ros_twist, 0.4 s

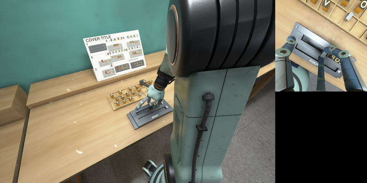R 242 -232 65, 23 10 -97, -35 -92 -18, 63, tips 0 -82 147, 16 9 147, -16 9 147. Base. Camera 28 146 577, 45 -57 -69, -78 -62 0

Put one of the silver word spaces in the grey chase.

twist: {linear: {x: -0.002, y: -0.002, z: -0.037}, angular: {x: -0.08, y: -0.06, z: 0.07}}
gripper: {position: 0.048}
thumb: {thumb_x: 0.000, thumb_y: 0.000, thumb_z: 0.000}
index: {index_x: 0.000, index_y: 0.000, index_z: 0.000}
middle: {middle_x: 0.000, middle_y: 0.000, middle_z: 0.000}
cmd_vel: {linear: {x: 0.000, y: 0.000}, angular: {z: 0.000}}
